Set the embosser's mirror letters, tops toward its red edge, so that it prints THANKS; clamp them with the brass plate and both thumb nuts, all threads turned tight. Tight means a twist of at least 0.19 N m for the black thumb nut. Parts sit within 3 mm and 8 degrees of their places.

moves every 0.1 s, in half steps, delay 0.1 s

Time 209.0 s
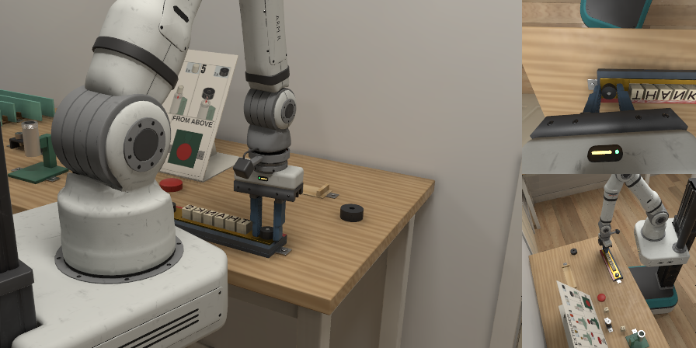C520 R506620502500600500409500541033e491473481

R500502500500492500500
R500500500500456500500
R500500500500414500500
R500500500500388500500
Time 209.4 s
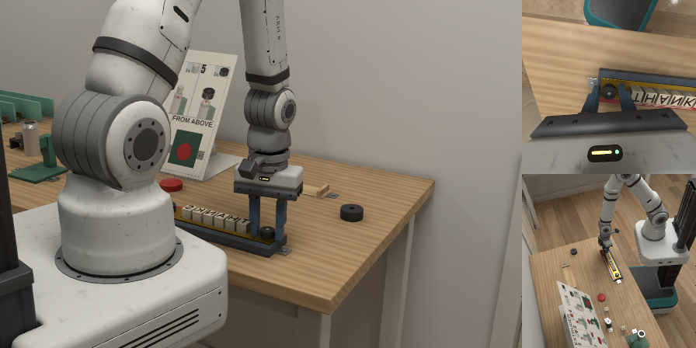C520 R506620502500600500403500524033e491473481

R500500500500382500500
R500500500500384500500
R500500500500384500500
R500500500500384500500
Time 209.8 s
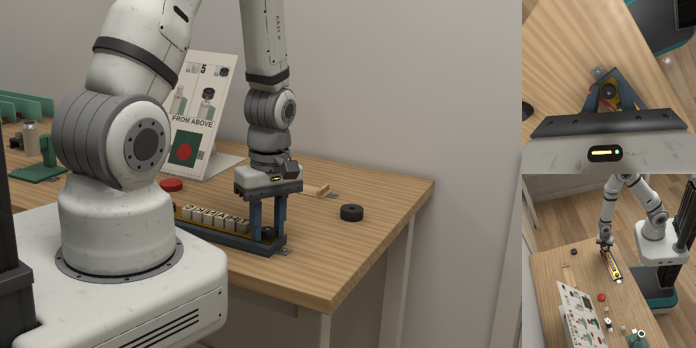C520 R506621502500600500411500455033e491473481

R500500500500382500500
R500500500500382500500
R502500501500384500500
R503500500500384500500
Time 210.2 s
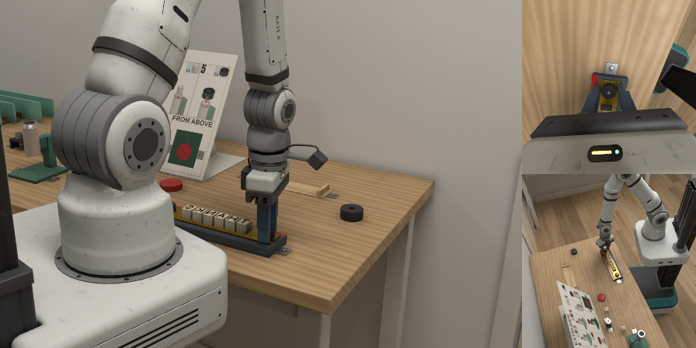C520 R506621502500600500481501402033e491473481

R502500501500384500500
R500502500500382500500
R500500500500382500500
R500502500500382500500
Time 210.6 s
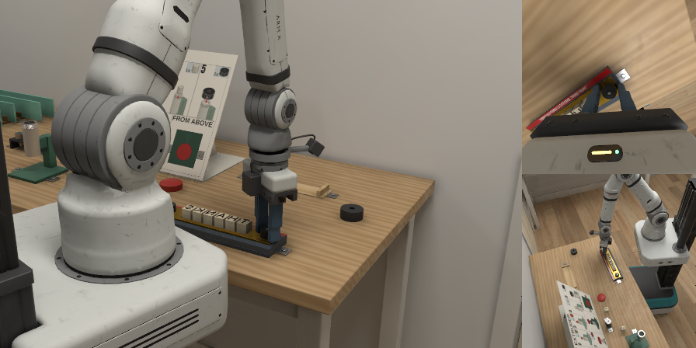C520 R506620502500600501548500413033e491473481

R500500500500390500467
R500500500500428500500
hold
hold
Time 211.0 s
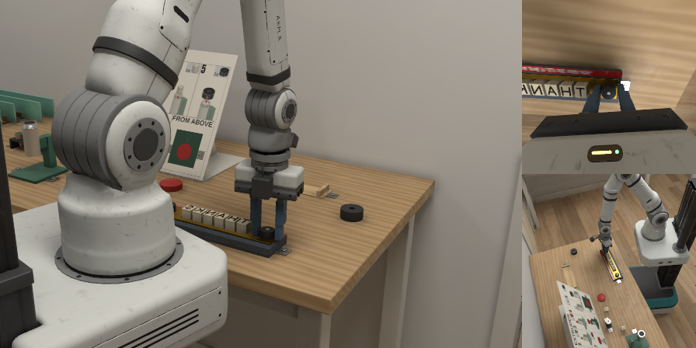C520 R506621502500600500594500466027e491473481

hold
hold
hold
hold
R500500500500544500500
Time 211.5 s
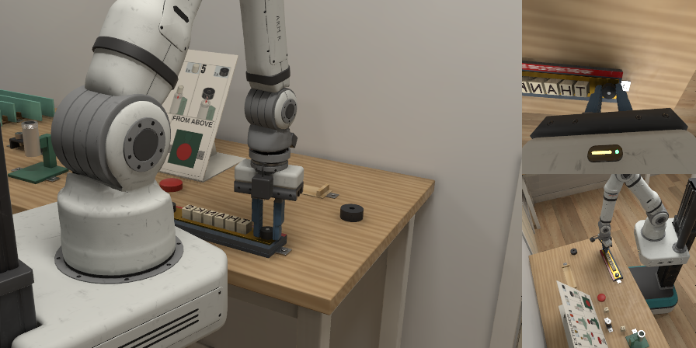C520 R506621502500600500594500467024e491473481

R500500500500590500500
R500500500500616500500
R500502500500618500500
R501502498500620500500
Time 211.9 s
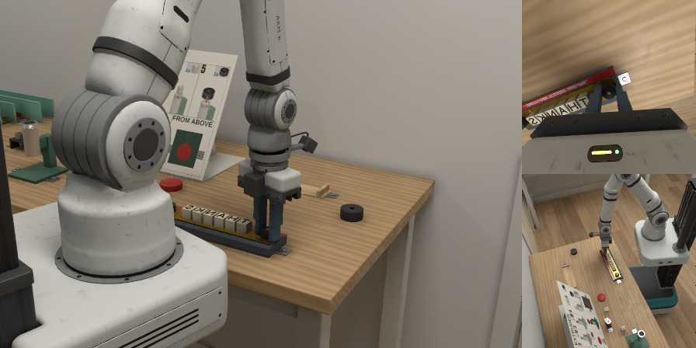C520 R506621502500600500568500426024e491473481

R501502498500620500500
R501502498500618500500
R501502498500618500500
R501502498500618500500
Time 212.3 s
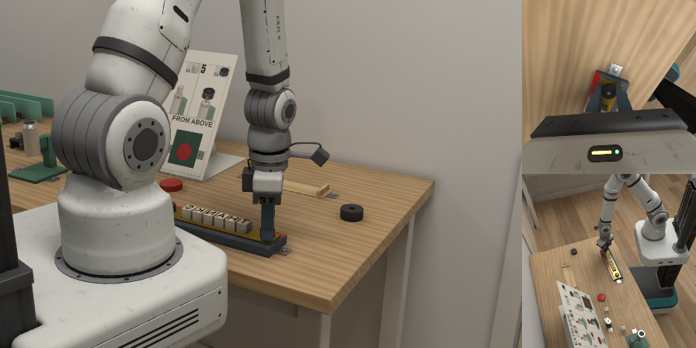C520 R506621502500600501483501401024e491473481

R500502500500616500500
R500502500500604500500
R500502500500588500500
R500502500500568500500
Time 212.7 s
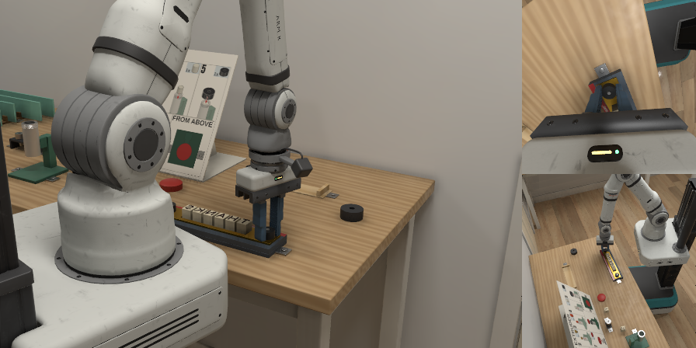C520 R506621502500600500420500440024e491473481

R500502500500550500500
R500502500500528500500
hold
hold
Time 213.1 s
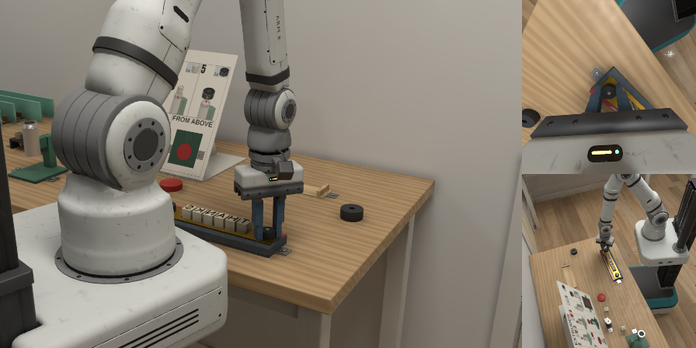C520 R506621502500600500406500465024e491473481

R500500500500500500500
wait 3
R500500500500500500512
hold
hold
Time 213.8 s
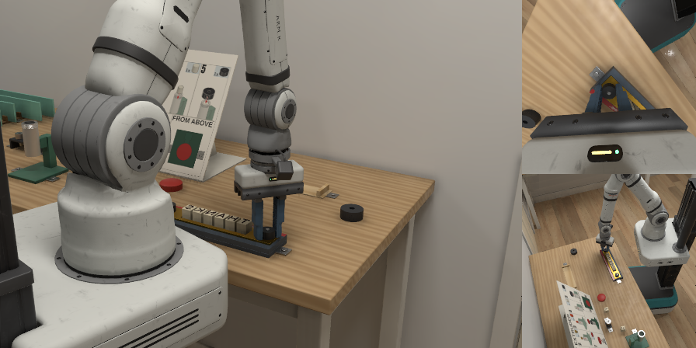C520 R506621502500600500406500466024e491473481

hold
R500498500
R500484500
R500462500500500500514
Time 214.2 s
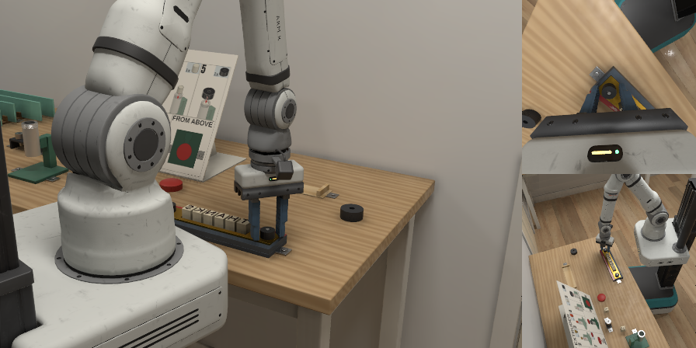C520 R506620502500600500406500466036e491473481

R498436499
R498418499500500500515
R500406500
R500402500
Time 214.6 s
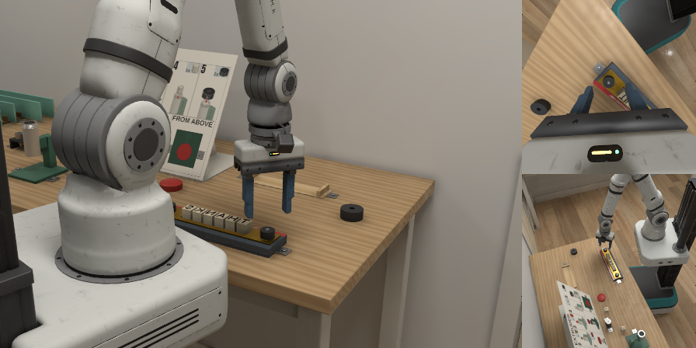C520 R506607502500600500406500466060e484466472

R500412500
R500428500
R500448500
R500466500
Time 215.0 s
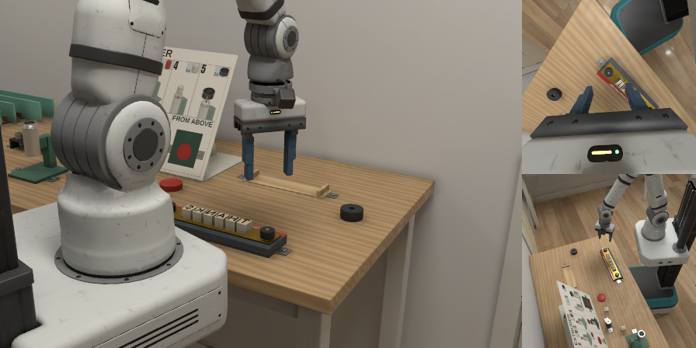C520 R506590502500600501406500466060e472458457

R500482500
hold
hold
hold
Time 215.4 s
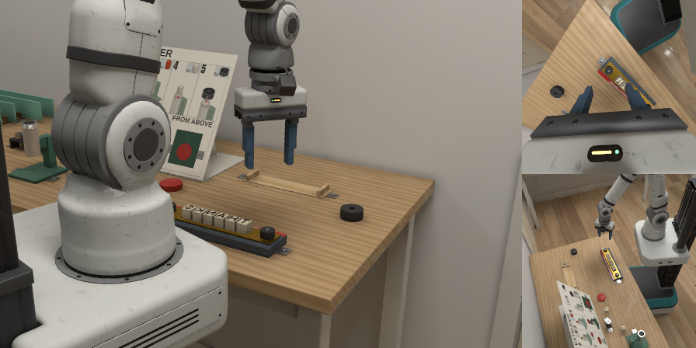C520 R506587502500600500406500466060e470457454

hold
hold
hold
hold
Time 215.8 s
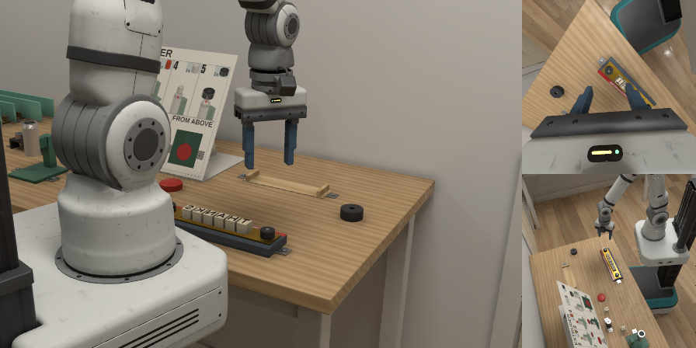C520 R506587502500600500406500466060e470457454

hold
hold
hold
hold
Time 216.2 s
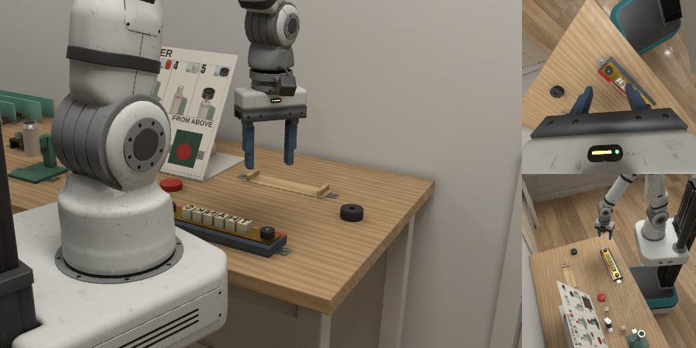C520 R506587502500600500406500466060e470457454

done
